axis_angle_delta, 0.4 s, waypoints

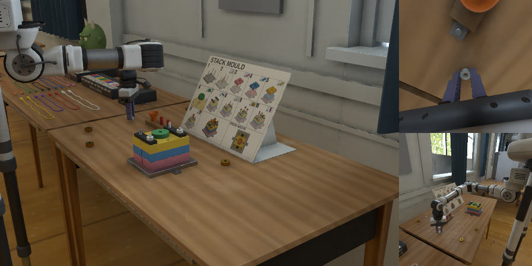R 567 387 23, 1 0 -100, -43 -90 0, 19. Base. Camera 384 -1382 564, 24 91 -33, 96 -26 -2

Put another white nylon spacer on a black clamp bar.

position: 2.6 -13.8 6.1; rotation: 0.01 0.02 -1.00 13.4; gripper: 0.0
base: 0.0 0.0 0.0
